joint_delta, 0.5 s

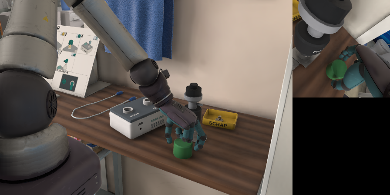R joints -31 48 -41 117 -22 20 103, 455 -129 39, -1 0 -100, 17 -99 0, 65, tips 15 7 124, 24 86 125, 7 88 125, -10 41 66, -22 39 59. Torso joints 677. Base. Camera -189 -396 489, 78 47 -41, 51 -86 -1

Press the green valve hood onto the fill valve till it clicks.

R503525505496507483509482t500509500i500489500m500490500r500500500l500500500 B500500500
